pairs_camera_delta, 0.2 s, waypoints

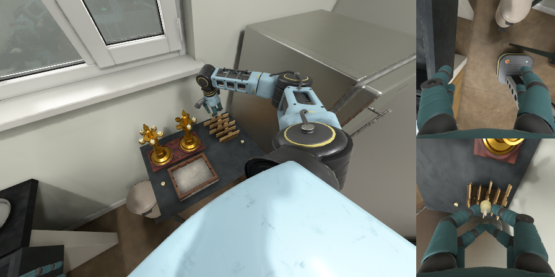R 30 -147 744, 16 45 88, -65 -62 44, 14, tips 19 -15 131, 19 15 131, -19 7 128, -19 -7 128. L -483 425 378, 0 58 82, 73 -56 39, 112, tips 19 66 131, 19 -66 131, -19 -66 131, -19 66 131. Base. Head -43 55. Camera 764, 0 -57 -82

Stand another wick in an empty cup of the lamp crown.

R: position x=-64 y=-13 z=-18 rotation rx=-0.1 ry=-5.0 rz=-7.2 grip=-14 thumb thumb_x=+0 thumb_y=+9 thumb_z=-3 index index_x=+0 index_y=-14 index_z=-5 middle middle_x=+0 middle_y=-3 middle_z=-1 ring ring_x=+0 ring_y=+3 ring_z=-1 | L: position x=+0 y=+0 z=+0 rotation rx=+0.1 ry=+0.0 rz=+0.0 | base forward=+0 left=+0 turn_left=+0.0
